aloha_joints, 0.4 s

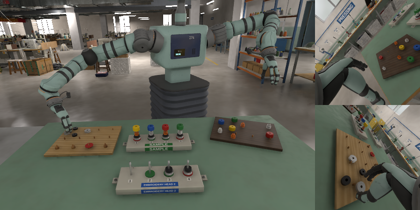R joints -34 70 20 67 142 -67 -62, 202 -677 39, 0 -1 -100, 94 35 0, 42, tips 13 12 105, 20 66 106, 5 66 105. L joints 90 92 -96 130 75 -48 65, 426 259 206, 0 0 -100, -94 34 0, 81, tips 13 10 103, 18 -89 104, 3 -90 105. Torso joints 320. Base. Camera 1086 -541 457, -87 31 -37, 35 94 -3
[1.574, 1.604, -1.683, 2.270, 1.314, -0.846, 1.143, 1.00, 0.013, 0.010, 0.103, 0.018, -0.089, 0.104, 0.003, -0.090, 0.105, -0.600, 1.225, 0.347, 1.161, 2.473, -1.169, -1.082, 0.52, 0.013, 0.012, 0.105, 0.020, 0.066, 0.106, 0.005, 0.066, 0.105, 0.320, 0.000, 0.000, 0.000]

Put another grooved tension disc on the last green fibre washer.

[1.574, 1.604, -1.683, 2.270, 1.314, -0.846, 1.142, 1.00, 0.013, 0.010, 0.103, 0.018, -0.089, 0.104, 0.003, -0.090, 0.105, -0.556, 1.203, 0.318, 1.128, 2.457, -1.174, -1.102, 0.33, 0.013, 0.019, 0.105, 0.020, 0.057, 0.106, 0.005, 0.058, 0.105, 0.320, 0.000, 0.000, 0.000]
